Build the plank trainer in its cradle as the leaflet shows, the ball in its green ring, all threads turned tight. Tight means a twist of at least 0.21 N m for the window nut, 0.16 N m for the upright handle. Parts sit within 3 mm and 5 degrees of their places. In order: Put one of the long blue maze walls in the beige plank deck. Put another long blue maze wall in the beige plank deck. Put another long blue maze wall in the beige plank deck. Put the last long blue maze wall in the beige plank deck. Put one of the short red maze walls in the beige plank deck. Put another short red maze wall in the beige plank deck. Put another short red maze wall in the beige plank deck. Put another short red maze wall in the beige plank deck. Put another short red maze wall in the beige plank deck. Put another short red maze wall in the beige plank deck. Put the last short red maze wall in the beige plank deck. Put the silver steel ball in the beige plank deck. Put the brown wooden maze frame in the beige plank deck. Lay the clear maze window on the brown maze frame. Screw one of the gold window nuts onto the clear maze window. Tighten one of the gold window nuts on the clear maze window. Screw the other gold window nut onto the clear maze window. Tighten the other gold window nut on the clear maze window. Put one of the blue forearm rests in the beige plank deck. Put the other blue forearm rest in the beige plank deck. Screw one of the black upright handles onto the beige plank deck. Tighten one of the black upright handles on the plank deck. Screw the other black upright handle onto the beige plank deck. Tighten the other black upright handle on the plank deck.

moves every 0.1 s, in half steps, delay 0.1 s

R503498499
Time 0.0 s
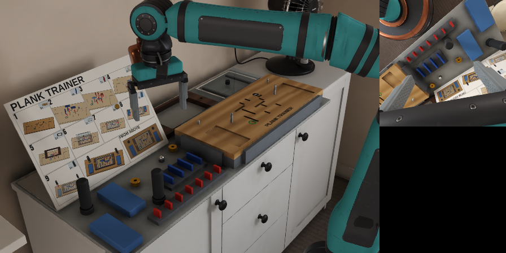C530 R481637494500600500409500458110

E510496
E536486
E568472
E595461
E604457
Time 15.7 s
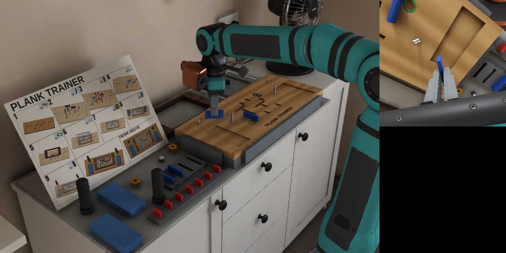C530 R518671559499600500514500401006

R546484566500456500500
R545484566502456499500
R546484565503456499500
R545482563501456498500
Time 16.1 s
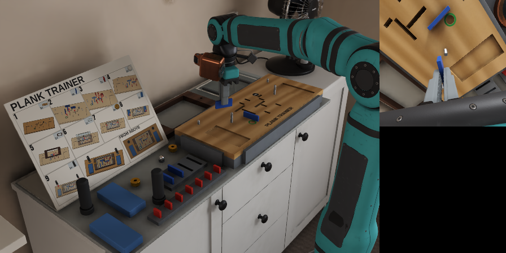C530 R526669571499600500540500408006

R546484563501456498500
R546486565501456498500
R545496563501458498500
R538530555501464498500
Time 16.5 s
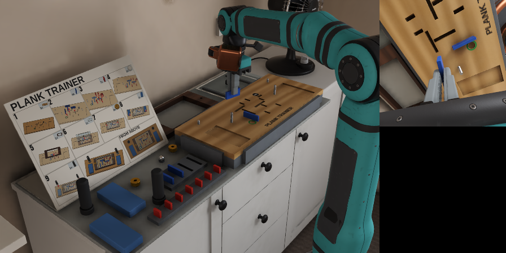C530 R533666581499600500561500421006

R529568542501472499500
R519582523501484499500
R508572509
R503540500500498500500
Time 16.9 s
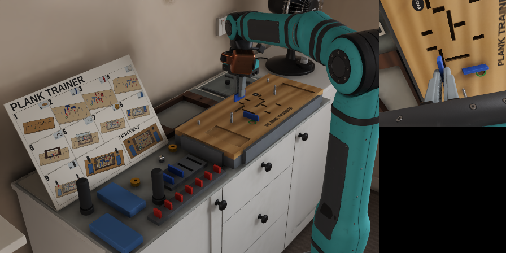C530 R539676590500600500575500434006

R500516497
hold
hold
hold
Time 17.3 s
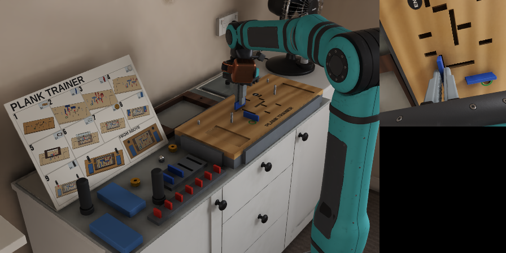C530 R539681590500600500576500435006

R500500497
R500504497
R500510497
R502512499
R502512499
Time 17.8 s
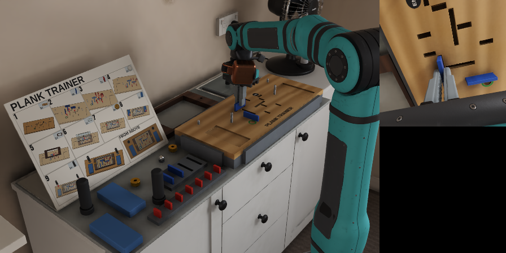C530 R539683590500600500576500435006

R502510499
R500508497
hold
hold
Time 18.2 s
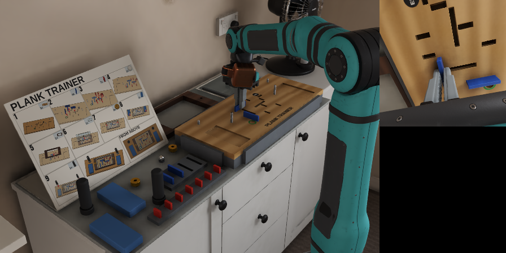C530 R539685590500600500576500435006

R502498499500500500500
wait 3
R500498497500500500510
R500498497500500500509
hold
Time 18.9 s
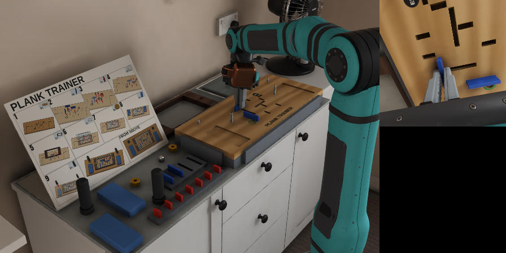C530 R539685590500600500576500435016

hold
R500496500
R500478500
R500450497
R493422485501508502500
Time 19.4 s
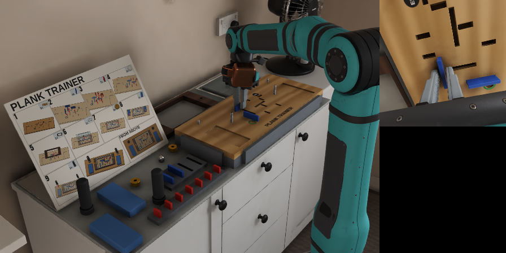C530 R539684590500600500576500435015

R481408469501518502500
R468428451500530500500
R457464436500536500500
R451498427500542500500
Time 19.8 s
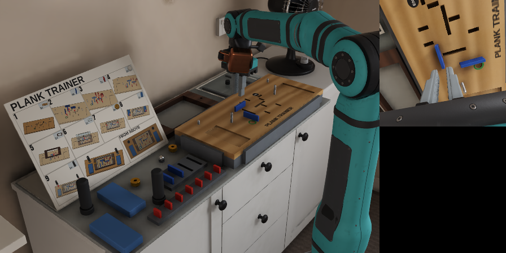C530 R537670586500600500569501428015

R448514422500544500505
R448520421499544502500
R448520423499544502500
R449520423499544502500
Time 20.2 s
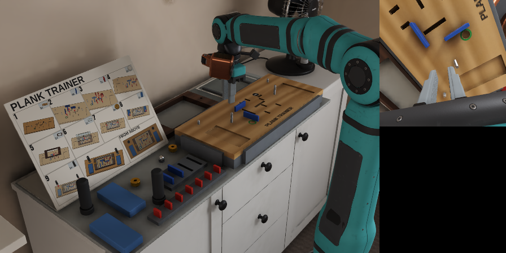C530 R527671573500600500547500412020

R448518423499546502500
R448518423499544502500
R449520425499544502500
R449520423500544502500
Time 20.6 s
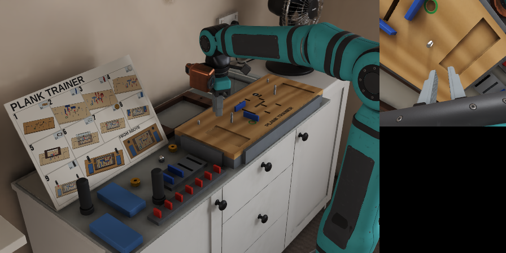C530 R518675559500600500521500402020

R449520423500546502500
R448520423500544502500
R449520423498544502500
R449520422498544502500
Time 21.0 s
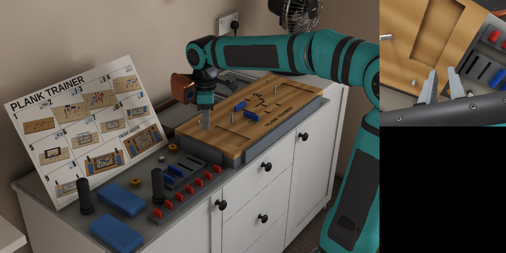C530 R508678546500600501493501400020

R448518423498544502500
R448518424500544500500
R449520423500544500500
R450520423498546501500
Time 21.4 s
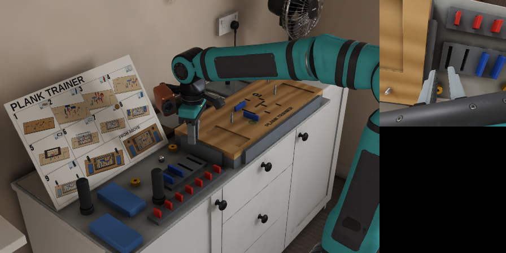C530 R499682532500600500466500406020

R450520424499546503500
R455522434499540503500
R465526447499530503500
R478522466498518501500
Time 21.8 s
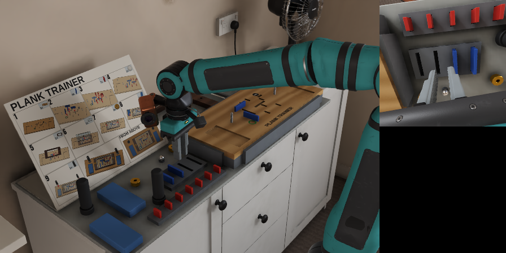C530 R489687517500600501439501421020

hold
hold
hold
R502510499
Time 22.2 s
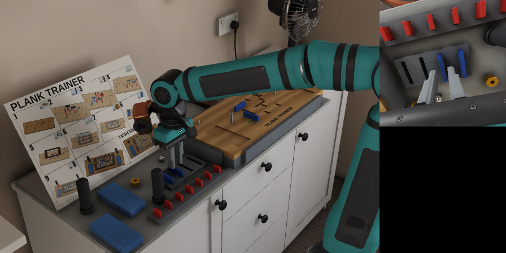C530 R487689515500600500435500424020

R502520499
R502528499
R500526500500502500500
R500518500
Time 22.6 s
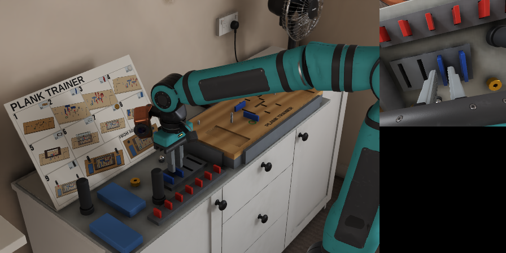C530 R487693515500600500435500424020

hold
hold
R501496499501500501480
hold
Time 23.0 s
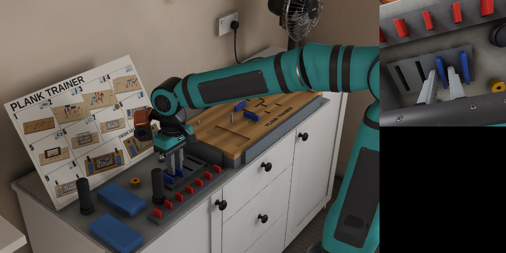C530 R487695515500600500434500425020

hold
hold
hold
hold
hold
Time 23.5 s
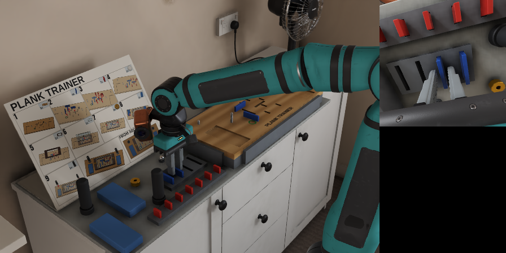C530 R487694515499600500434500425007

hold
R502494499
R503470500
R508444506
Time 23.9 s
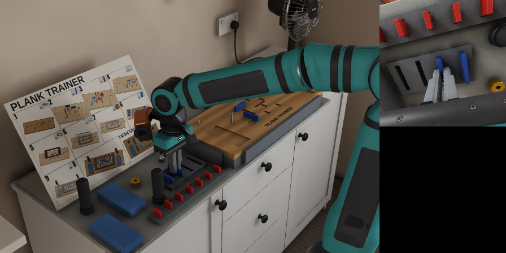C530 R487694515499600500434500425006

R527428527
R548430552
R567444575
R575460586
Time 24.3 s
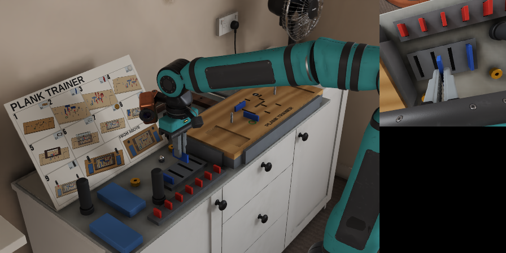C530 R492682521499600500434499425006

R580472592
R580474592
R580474592
R580474592
